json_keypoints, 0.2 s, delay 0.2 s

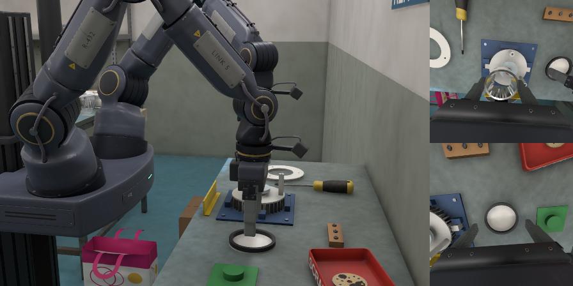R 465 -170 55, 1 0 -100, -1 -100 0, 105. L 450 41 129, 0 1 -100, -1 -100 -1, 69. Base. Camera 543 -1013 415, -17 95 -24, 98 18 0
{"right": {"points": [464.3, -170.0, 175.5, 465.3, -107.2, 55.6, 464.4, -232.5, 55.4]}, "left": {"points": [450.0, 40.5, 249.3, 449.8, -3.3, 129.1, 450.6, 85.7, 129.6]}, "base": [0.0, 0.0, 0.000]}

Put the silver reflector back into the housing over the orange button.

{"right": {"points": [464.3, -170.0, 175.5, 465.3, -107.1, 55.6, 464.5, -232.4, 55.4]}, "left": {"points": [456.3, 21.8, 208.4, 456.6, -21.3, 88.3, 457.3, 65.1, 88.4]}}
